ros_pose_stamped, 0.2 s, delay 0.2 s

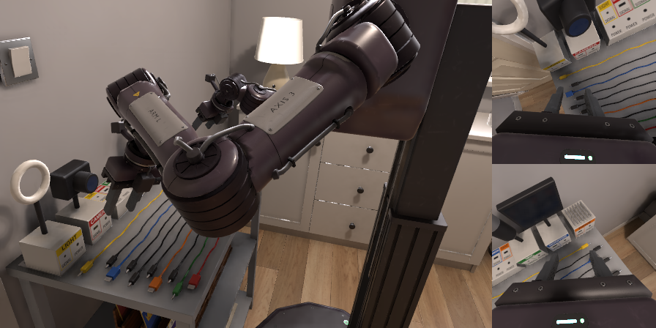R 514 -262 148, 59 -24 -77, -45 -89 -6, 60. L 512 227 143, 41 9 -91, -44 -85 -28, 41. Base. Camera 125 759 567, 19 -87 -45, -97 -24 5
right_pose: {position: {x: 0.5141, y: -0.2624, z: 0.1478}, orientation: {x: 0.914, y: -0.227, z: 0.333, w: 0.051}}
right_gripper: {position: 0.0601}
left_pose: {position: {x: 0.5124, y: 0.2273, z: 0.1429}, orientation: {x: -0.944, y: 0.251, z: -0.189, w: 0.100}}
left_gripper: {position: 0.0410}
base: {forward: 0.0000, left: 0.0000, turn_left: 0.000}

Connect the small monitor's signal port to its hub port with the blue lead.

right_pose: {position: {x: 0.5119, y: -0.2775, z: 0.1238}, orientation: {x: 0.881, y: -0.364, z: 0.293, w: 0.081}}
right_gripper: {position: 0.0211}
left_pose: {position: {x: 0.5093, y: 0.2424, z: 0.1170}, orientation: {x: -0.904, y: 0.393, z: -0.052, w: 0.161}}
left_gripper: {position: 0.0214}
base: {forward: 0.0000, left: 0.0001, turn_left: 0.000}
